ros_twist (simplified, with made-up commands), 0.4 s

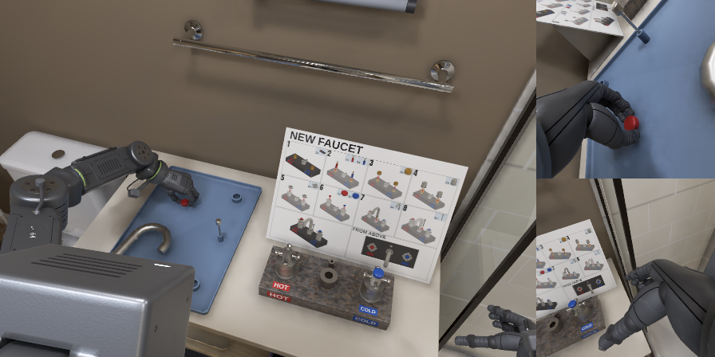R 487 -275 260, 16 74 -66, 92 -35 -18, 81, tips 13 -10 103, 18 89 104, 3 90 105, -11 90 102, -24 88 86. L 552 456 19, 15 7 -99, -48 88 -1, 19, tips 13 -23 105, 20 -55 105, 5 -54 105, -8 -34 56, -18 -33 50. Base. Camera 69 -142 885, 58 38 -72, 56 -83 1

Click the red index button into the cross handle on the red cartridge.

right_twist: {linear: {x: 0.000, y: 0.000, z: 0.000}, angular: {x: 0.00, y: 0.00, z: 0.00}}
right_gripper: {position: 0.081}
right_thumb: {thumb_x: 0.000, thumb_y: 0.000, thumb_z: 0.000}
right_index: {index_x: 0.000, index_y: 0.000, index_z: 0.000}
right_middle: {middle_x: 0.000, middle_y: 0.000, middle_z: 0.000}
right_ring: {ring_x: 0.000, ring_y: 0.000, ring_z: 0.000}
right_little: {little_x: 0.000, little_y: 0.000, little_z: 0.000}
left_twist: {linear: {x: 0.000, y: 0.000, z: 0.000}, angular: {x: 0.00, y: 0.00, z: 0.00}}
left_gripper: {position: 0.002}
left_thumb: {thumb_x: 0.002, thumb_y: -0.024, thumb_z: -0.008}
left_index: {index_x: -0.002, index_y: 0.006, index_z: -0.002}
left_middle: {middle_x: 0.000, middle_y: 0.006, middle_z: -0.003}
left_ring: {ring_x: -0.002, ring_y: 0.000, ring_z: -0.005}
left_little: {little_x: 0.002, little_y: 0.000, little_z: -0.005}
cmd_vel: {linear: {x: 0.000, y: 0.000}, angular: {z: 0.000}}
